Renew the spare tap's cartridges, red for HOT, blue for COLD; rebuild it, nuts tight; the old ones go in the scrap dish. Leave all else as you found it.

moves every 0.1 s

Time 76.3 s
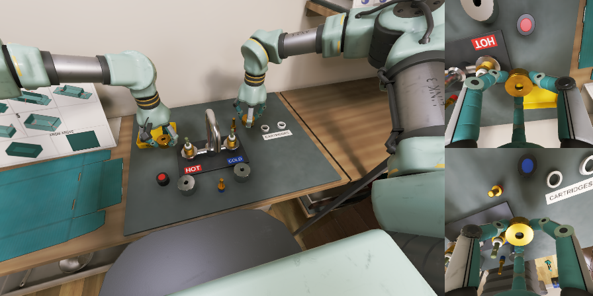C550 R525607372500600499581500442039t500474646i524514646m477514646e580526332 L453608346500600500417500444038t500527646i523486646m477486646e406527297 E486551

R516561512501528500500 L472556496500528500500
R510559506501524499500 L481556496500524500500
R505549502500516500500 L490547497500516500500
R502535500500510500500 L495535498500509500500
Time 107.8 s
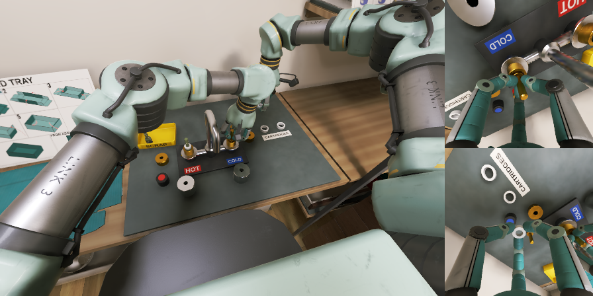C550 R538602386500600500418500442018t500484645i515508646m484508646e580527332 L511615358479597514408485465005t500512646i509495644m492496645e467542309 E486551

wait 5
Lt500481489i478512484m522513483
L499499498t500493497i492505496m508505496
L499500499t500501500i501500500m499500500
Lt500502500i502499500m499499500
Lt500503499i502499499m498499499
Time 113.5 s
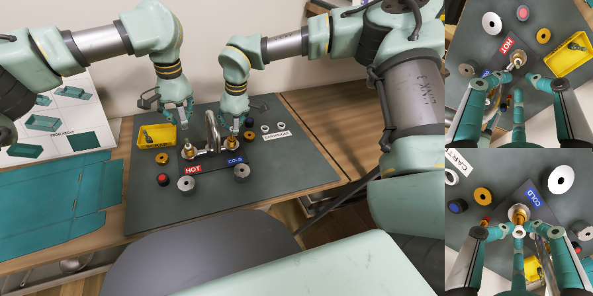C550 R511606358500600500418500442018t500484645i515508646m484508646e573525333 L471588347500600500400500508026t500521647i519489647m482490646e416533303 E486551

hold
R500501499
R500501499
hold
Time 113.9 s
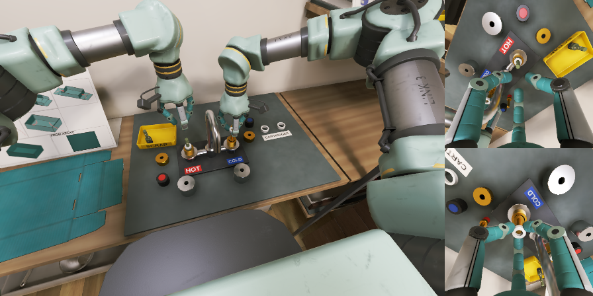C550 R511606358500600500418500442018t500484645i515508646m484508646e573525334 L471588347500600500400500508026t500521647i519489647m482490646e416533303 E486551

R500501498
hold
R499501498
R499501499
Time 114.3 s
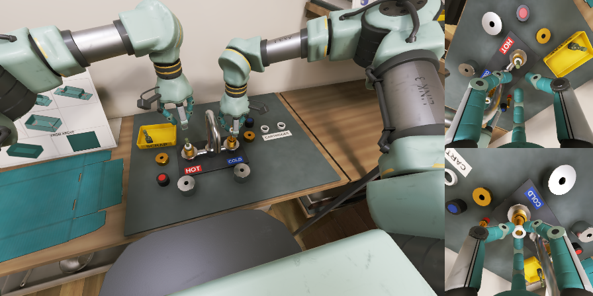C550 R511607358500600500418500442018t500484645i515508646m484508646e573526334 L471588347500600500400500508026t500521647i519489647m482490646e416533303 E486551

R499501499
R500502499
R500504498
R500505498
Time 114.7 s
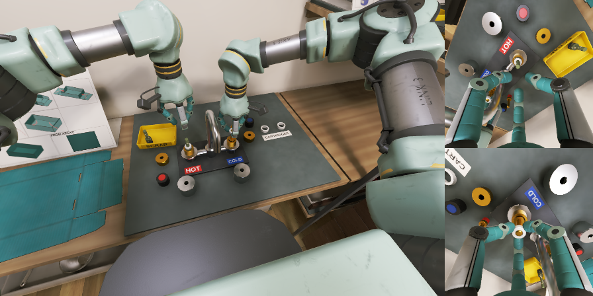C550 R511608358500600500418500442018t500484645i515508646m484508646e573527334 L471588347500600500400500508026t500521647i519489647m482490646e416533303 E486551

R500505498
R500505498
R499505498
R499506498
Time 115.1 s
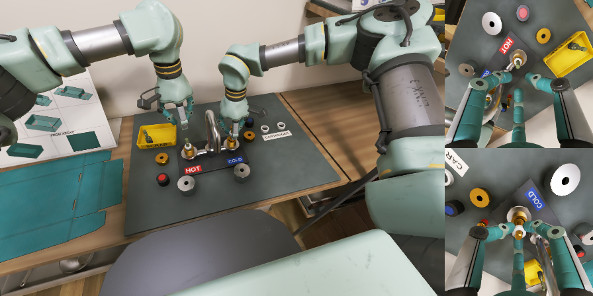C550 R511610358500600500418500442018t500484645i515508646m484508646e573528334 L471588347500600500400500508026t500521647i519489647m482490646e416533303 E486551

R499506499
R500506499
R500506499t501511495i487492492m511491494
R500505498
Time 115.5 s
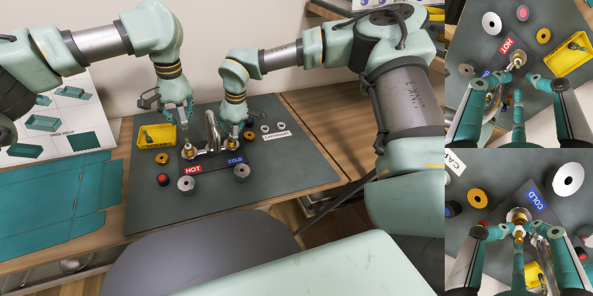C550 R511613358500600500418500442018t500484645i515508646m484508646e573529335 L471588347500600500400500508026t500521647i519489647m482490646e416533303 E486551

R500505498
R500505498
R500506499
R500506499i489491493m513493493
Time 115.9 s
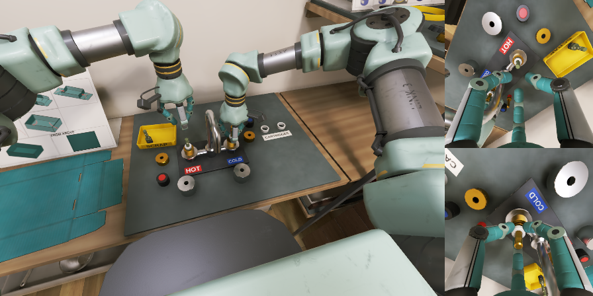C550 R511615358500600500418500442018t500484645i514508645m483507646e573531335 L471588347500600500400500508026t500521647i519489647m482490646e416533303 E486551

R500506499
R500504498
hold
R500498498m511493495
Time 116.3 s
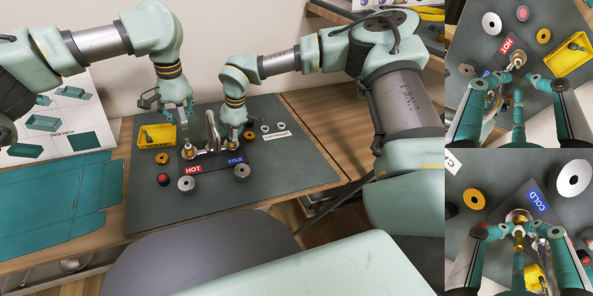C550 R511616358500600501418500442018t500483645i515507645m484507645e573532336 L471588347500600500400500508026t500521647i519489647m482490646e416533303 E486551

hold
hold
hold
hold
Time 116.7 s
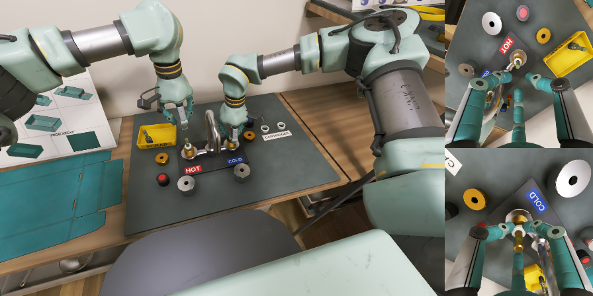C550 R511616358500600500418500442018t500483645i515507645m484507646e573531335 L471588347500600500400500508026t500521647i519489647m482490646e416533303 E486551

hold
Rt500506497i494496497m506496497 Lt500502500i501500500m498499501
Rt500499500i499500500m501500500
Rt500498500i501501500m499501500
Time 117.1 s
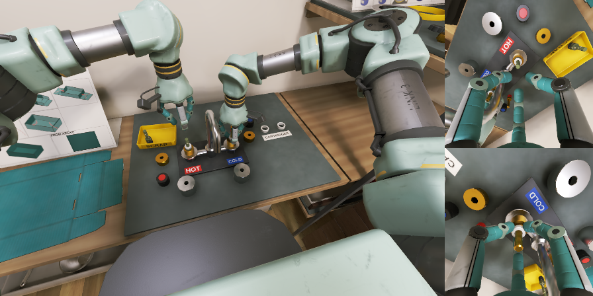C550 R511616358500600500418500442019t500483645i515508645m484507646e573531335 L471588347500600500400500508028t500522647i519489647m481489647e416533303 E486551

Rt500498500i502501500m498501500
Rt500497500i503501500m497502500
Rt500497500i503501500m497502500
Rt500498500m497502500
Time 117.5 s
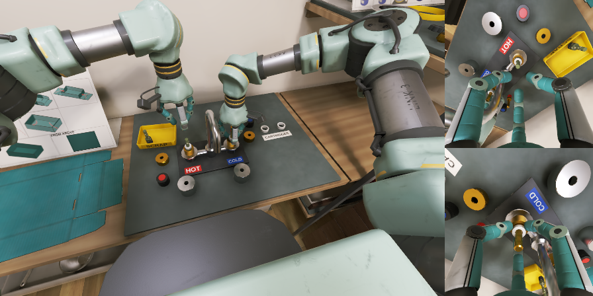C550 R511616358500600500418500442025t500479646i518509646m481509646e573531335 L471588347500600500400500508029t500523647i520489647m481489647e416533303 E486551

Rm497501500
Rt500499500i501501500m498501500
Rt500498501i502502501m499502501
R500494498t500498501 L500500498
R500485498t500498501i502502501 L500504498
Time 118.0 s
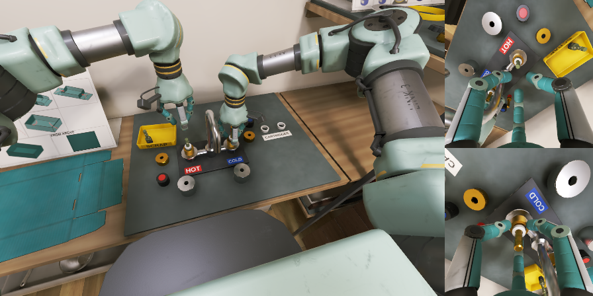C550 R511615358500600500418500442032t500476646i520511646m479512647e573531335 L471588347500600500400500508029t500523647i520489647m481489647e416533303 E486551

R500474499m500501500 L500510498
R500464499t500499500 L500517498
R498462501 L500523498
R496467506 L501528499
